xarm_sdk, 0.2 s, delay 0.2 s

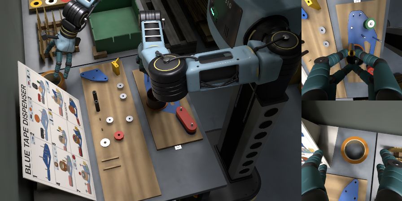R 643 -224 138, 50 9 -86, 16 -99 -1, 112, tips 19 -66 131, 19 66 131, -19 66 131, -19 -66 132. L 317 -88 150, 1 0 -100, -100 10 0, 7, tips 19 11 131, 19 -12 131, -19 -4 130, -19 7 130. Base. Camera 525 728 1063, -15 -59 -79, -97 26 -1
right.set_servo_cartesian([643.2, -223.7, 137.8, -179.6, -30.4, 9.2])
right.set_gripper_position(850)
right.move_thumb(18.5, -66.3, 130.9)
right.move_index(18.6, 66.3, 130.8)
right.move_middle(-18.6, 65.8, 131.4)
right.move_ring(-18.6, -65.8, 131.5)
left.set_servo_cartesian([316.6, -87.6, 149.5, -179.7, 0.2, -95.7])
left.set_gripper_position(55)
left.move_thumb(18.6, 11.2, 131.0)
left.move_index(18.6, -12.2, 130.7)
left.move_middle(-18.6, -4.0, 130.1)
left.move_ring(-18.6, 6.7, 129.9)
base.move(0.0, 0.0, 0.0)

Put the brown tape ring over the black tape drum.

right.set_servo_cartesian([683.5, -227.3, 88.0, -180.1, -37.8, 0.4])
right.move_thumb(18.5, -66.3, 130.5)
right.move_index(18.6, 65.9, 131.6)
right.move_middle(-18.6, 65.7, 131.5)
left.set_servo_cartesian([279.9, -101.9, 140.5, -179.9, -0.3, -114.7])
left.set_gripper_position(0)
left.move_thumb(18.5, -1.1, 125.7)
left.move_index(18.6, 7.2, 120.9)
left.move_middle(-18.6, 12.8, 120.3)
left.move_ring(-18.6, -10.0, 120.9)
base.move(-0.2, 0.1, 0.0)
